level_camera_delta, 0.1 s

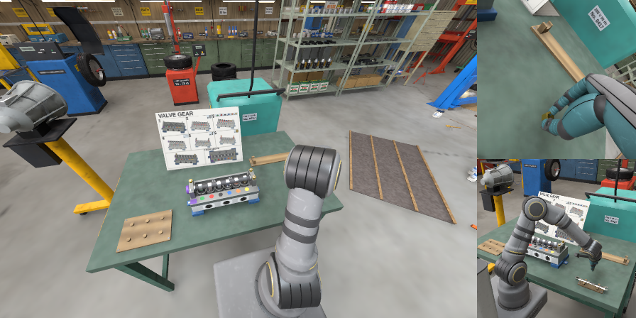R 262 608 478, 0 100 0, -29 0 96, 1, tips 13 29 104, 13 49 105, 6 36 54. Base. Camera 652, 0 70 72, 100 0 0

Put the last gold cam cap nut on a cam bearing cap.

R441454485500493500499t501514495i502487495m500501499 B500500500
